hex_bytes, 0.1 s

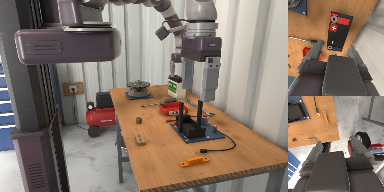R 126 137 469, 0 100 0, 24 0 -97, 94. L 209 249 1179, 0 100 -1, 94 0 35, 85. Base. Camera 395, 0 31 95, 100 1 0

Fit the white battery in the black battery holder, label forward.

8008008008008008000008038008C480081A81B188800800800
